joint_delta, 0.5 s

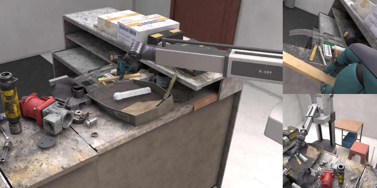R joints -27 86 278 -31 -55 67, 855 346 97, 14 15 -98, 91 -42 6, 15, tips 15 32 122, 24 62 123, 6 63 122, -8 29 64, -17 31 57. Torso joints 637. Camera -337 1227 850, 66 -57 -50, -64 -77 4

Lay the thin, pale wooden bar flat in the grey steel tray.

R506484506506513498486t502516494i499491497m500493497r500500499l501500501
